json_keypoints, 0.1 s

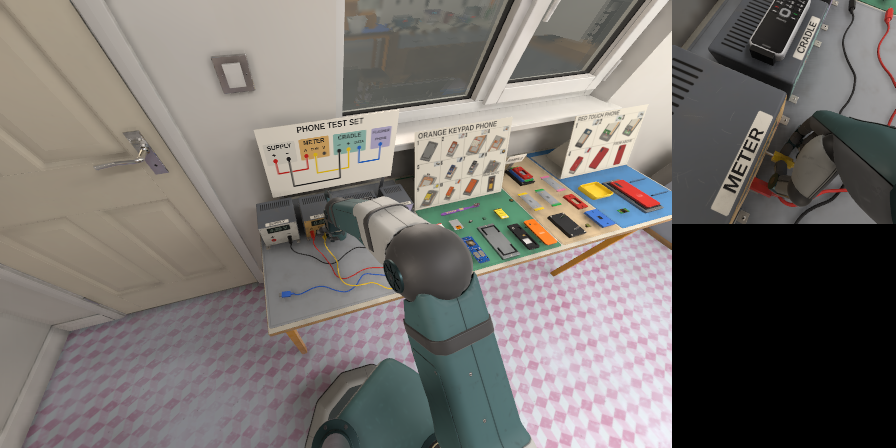R 284 597 19, -35 61 -72, 62 -43 -66, 3, tips 17 32 106, 19 55 107, 7 45 62. Base. Head 46 52. Camera -8 227 696, 43 44 -79, 72 -70 0
{"arm": {"points": [325.6, 524.1, 104.9, 276.9, 601.7, 26.5, 291.2, 591.8, 11.3], "thumb": [17.2, 31.9, 105.9], "index": [18.8, 54.7, 107.4], "middle": [6.7, 45.1, 62.0]}, "base": [0.0, 0.0, 0.000], "head": [0.802, 0.909]}

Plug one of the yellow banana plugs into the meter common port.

{"arm": {"points": [327.4, 527.7, 105.7, 280.0, 604.8, 26.2, 292.3, 596.2, 13.1], "thumb": [17.1, 32.1, 105.7], "index": [19.2, 50.8, 104.9], "middle": [6.7, 45.2, 61.9]}}
